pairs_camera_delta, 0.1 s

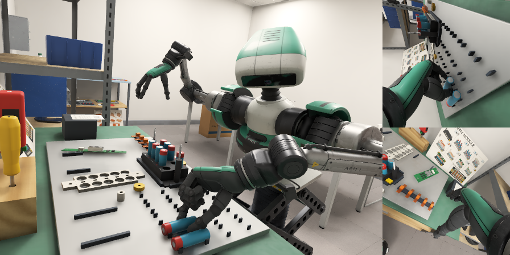R -146 -124 969, -12 96 23, -84 3 -54, 96, tips 15 -12 123, 21 106 124, 4 106 125, -13 107 122, -28 104 102. L -6 180 468, -63 74 -21, 53 22 -82, 13, tips 15 -27 124, 15 -67 125, 6 -43 74, -10 -40 66, -22 -39 59. Base. Camera 313, 13 -96 -24

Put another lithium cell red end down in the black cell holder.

R: position x=+0 y=+0 z=+0 thumb thumb_x=+0 thumb_y=+0 thumb_z=+0 | L: position x=+0 y=+0 z=+0 grip=+1 thumb thumb_x=+0 thumb_y=+0 thumb_z=+0 index index_x=+0 index_y=+0 index_z=+0 middle middle_x=+0 middle_y=+0 middle_z=+0 ring ring_x=+0 ring_y=+0 ring_z=+0 little little_x=+1 little_y=+0 little_z=-1 | base forward=+0 left=+0 turn_left=+0.0
